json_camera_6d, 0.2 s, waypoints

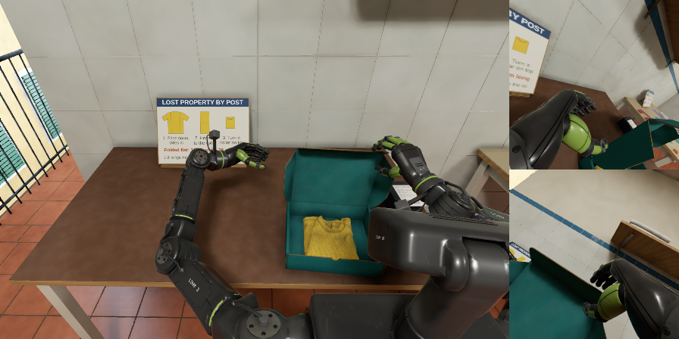R 341 -31 770, -26 -8 96, -14 -98 -12, 41, tips 15 19 125, 21 75 126, 4 75 125, -13 75 122, -27 77 109. L 31 -34 941, 94 33 5, -16 60 -79, 61, tips 15 -9 124, 21 -85 125, 4 -85 125, -13 -86 122, -28 -88 109. Base. Camera 1572, -1 -80 -60
{"right": {"position": [0.341, -0.031, 0.770], "rotation": [-0.955, 0.164, -0.249, -0.137, -0.983, -0.121], "gripper": 0.041, "thumb": [0.015, 0.019, 0.125], "index": [0.021, 0.075, 0.126], "middle": [0.004, 0.075, 0.125], "ring": [-0.013, 0.075, 0.122], "little": [-0.027, 0.077, 0.109]}, "left": {"position": [0.031, -0.034, 0.941], "rotation": [0.290, -0.732, -0.616, -0.163, 0.596, -0.786], "gripper": 0.061, "thumb": [0.015, -0.009, 0.124], "index": [0.021, -0.085, 0.125], "middle": [0.004, -0.085, 0.125], "ring": [-0.013, -0.086, 0.122], "little": [-0.028, -0.088, 0.109]}, "base": [0.000, 0.000, 0.000]}

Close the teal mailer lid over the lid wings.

{"right": {"position": [0.344, -0.031, 0.769], "rotation": [-0.955, 0.163, -0.248, -0.136, -0.983, -0.121], "gripper": 0.046, "thumb": [0.015, 0.016, 0.124], "index": [0.021, 0.078, 0.126], "middle": [0.004, 0.077, 0.125], "ring": [-0.013, 0.077, 0.121], "little": [-0.027, 0.080, 0.109]}, "left": {"position": [0.031, -0.034, 0.941], "rotation": [0.290, -0.733, -0.615, -0.163, 0.596, -0.786], "gripper": 0.061, "thumb": [0.015, -0.009, 0.124], "index": [0.021, -0.085, 0.125], "middle": [0.004, -0.085, 0.125], "ring": [-0.012, -0.085, 0.122], "little": [-0.028, -0.088, 0.109]}, "base": [0.000, 0.000, 0.000]}
